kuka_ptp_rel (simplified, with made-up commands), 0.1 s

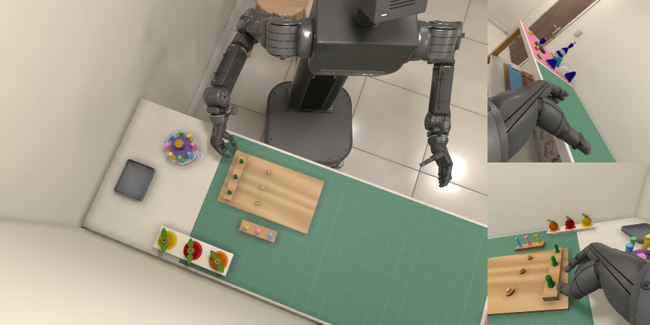R joints -42 14 38 127 67 -45 23, 325 -362 66, 46 60 -65, 79 -61 0, 13, tips 13 21 104, 13 57 106, 6 37 63, -9 34 56, -18 33 50. L joints -40 29 9 108 25 22 101, 381 333 78, 76 -64 11, -64 -76 8, 81, tips 13 10 103, 18 -89 104, 3 -89 105, -11 -90 102, -24 -88 86. Torso joints 720. Base. Camera 647 -285 1384, -21 -2 -98, -4 100 -2

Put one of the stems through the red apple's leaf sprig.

R: PTP_REL {A1 0.87, A2 -0.65, A3 -1.48, A4 -0.39, A5 -1.72, A6 0.41, A7 0.19}
